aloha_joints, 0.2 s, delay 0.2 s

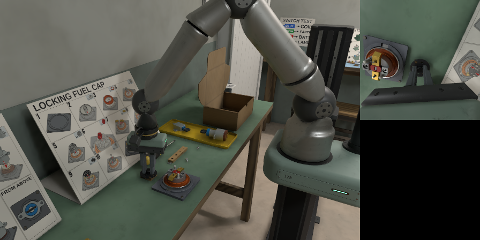R joints 55 36 -3 109 3 35 101, 310 -412 828, 0 0 -100, 34 -94 0, 15. Torso joints 487. Base. Camera 915 37 1327, -80 -44 -40, -49 87 1
[0.953, 0.627, -0.047, 1.899, 0.050, 0.615, 1.767, 0.13, 0.487, 0.000, 0.000, 0.000]

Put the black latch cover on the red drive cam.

[0.938, 0.576, -0.054, 1.923, 0.051, 0.642, 1.775, 0.06, 0.487, 0.000, 0.000, 0.000]
